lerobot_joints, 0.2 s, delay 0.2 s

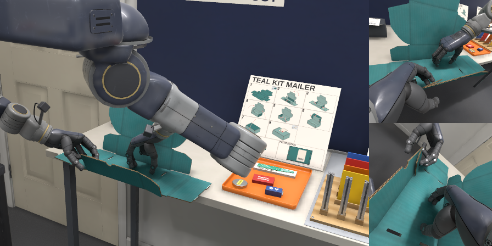R joints 42 56 -93 89 80 -57 -44, 438 -40 817, 3 0 -100, 8 100 0, 56, tips 15 13 124, 23 85 125, 7 83 125, -10 41 65, -21 40 58. L joints 75 74 -143 118 134 11 -21, 331 82 843, -10 -73 -68, -99 13 0, 37, tips 14 -21 124, 24 -73 126, 6 -73 126, -10 -40 66, -21 -39 60. Torso joints 572. Base. Camera -469 -616 1344, 85 41 -33, 45 -89 5
{"right_j1.pos": 42.3, "right_j2.pos": 56.3, "right_j3.pos": -92.9, "right_j4.pos": 89.5, "right_j5.pos": 79.9, "right_j6.pos": -57.2, "right_j7.pos": -44.4, "right_grip.pos": 58, "right_thumb_x.pos": 15.2, "right_thumb_y.pos": 13.4, "right_thumb_z.pos": 123.8, "right_index_x.pos": 23.0, "right_index_y.pos": 84.7, "right_index_z.pos": 125.0, "right_middle_x.pos": 6.5, "right_middle_y.pos": 83.4, "right_middle_z.pos": 125.0, "right_ring_x.pos": -9.8, "right_ring_y.pos": 40.6, "right_ring_z.pos": 64.9, "right_little_x.pos": -21.0, "right_little_y.pos": 39.6, "right_little_z.pos": 58.1, "left_j1.pos": 75.3, "left_j2.pos": 74.1, "left_j3.pos": -142.8, "left_j4.pos": 117.7, "left_j5.pos": 133.8, "left_j6.pos": 10.9, "left_j7.pos": -21.4, "left_grip.pos": 38, "left_thumb_x.pos": 14.4, "left_thumb_y.pos": -21.0, "left_thumb_z.pos": 124.4, "left_index_x.pos": 23.6, "left_index_y.pos": -72.5, "left_index_z.pos": 125.7, "left_middle_x.pos": 6.1, "left_middle_y.pos": -73.3, "left_middle_z.pos": 125.6, "left_ring_x.pos": -9.8, "left_ring_y.pos": -40.4, "left_ring_z.pos": 66.1, "left_little_x.pos": -21.5, "left_little_y.pos": -39.0, "left_little_z.pos": 59.8, "t1.pos": 572.1, "forward.pos": 0.0, "left.pos": 0.0, "turn_left.pos": 0.0}

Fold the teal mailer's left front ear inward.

{"right_j1.pos": 42.0, "right_j2.pos": 55.8, "right_j3.pos": -93.9, "right_j4.pos": 88.3, "right_j5.pos": 78.7, "right_j6.pos": -57.0, "right_j7.pos": -44.8, "right_grip.pos": 60, "right_thumb_x.pos": 15.1, "right_thumb_y.pos": 10.7, "right_thumb_z.pos": 124.4, "right_index_x.pos": 23.3, "right_index_y.pos": 82.8, "right_index_z.pos": 125.2, "right_middle_x.pos": 6.5, "right_middle_y.pos": 82.9, "right_middle_z.pos": 125.3, "right_ring_x.pos": -9.8, "right_ring_y.pos": 40.7, "right_ring_z.pos": 65.1, "right_little_x.pos": -21.1, "right_little_y.pos": 39.6, "right_little_z.pos": 57.8, "left_j1.pos": 75.3, "left_j2.pos": 74.1, "left_j3.pos": -137.3, "left_j4.pos": 112.9, "left_j5.pos": 132.9, "left_j6.pos": 1.9, "left_j7.pos": -19.5, "left_grip.pos": 38, "left_thumb_x.pos": 14.9, "left_thumb_y.pos": -20.1, "left_thumb_z.pos": 124.4, "left_index_x.pos": 23.5, "left_index_y.pos": -73.3, "left_index_z.pos": 125.7, "left_middle_x.pos": 6.1, "left_middle_y.pos": -72.4, "left_middle_z.pos": 124.8, "left_ring_x.pos": -9.9, "left_ring_y.pos": -40.5, "left_ring_z.pos": 66.4, "left_little_x.pos": -21.5, "left_little_y.pos": -39.0, "left_little_z.pos": 60.2, "t1.pos": 571.1, "forward.pos": 0.0, "left.pos": 0.1, "turn_left.pos": 0.0}
